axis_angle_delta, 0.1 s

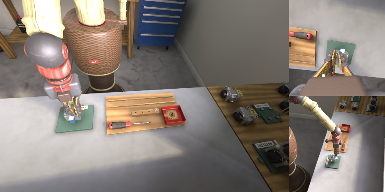R 641 -8 111, 0 -3 -100, 27 -96 2, 9. Camera 952 172 601, -61 17 -77, 12 98 13

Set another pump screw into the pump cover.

position: 0.0 -0.1 -0.4; gripper: 0.9
